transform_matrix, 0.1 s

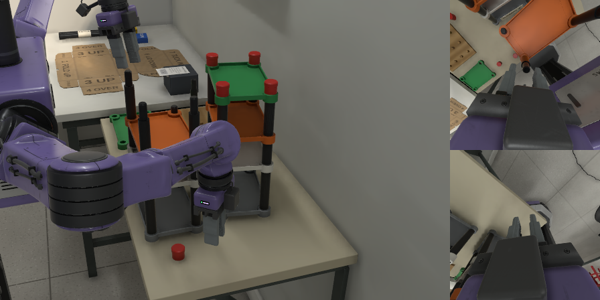R 401 -301 151, 0 0 -100, -64 -77 0, 22. L 316 118 386, 14 -16 -98, -74 -67 0, 38. Base. Camera 137 -1114 821, 29 83 -49, 95 -32 1
right matrix: 0.766 -0.643 0.000 0.401 -0.643 -0.766 -0.001 -0.301 0.000 0.001 -1.000 0.151; gripper: 0.022
left matrix: 0.657 -0.741 0.137 0.316 -0.725 -0.671 -0.156 0.118 0.208 0.003 -0.978 0.386; gripper: 0.038
base: 0.000 0.000 0.000

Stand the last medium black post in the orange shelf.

right matrix: 0.766 -0.643 0.000 0.401 -0.643 -0.766 -0.002 -0.300 0.001 0.001 -1.000 0.151
left matrix: 0.704 -0.695 0.147 0.337 -0.680 -0.719 -0.146 0.151 0.207 0.003 -0.978 0.389
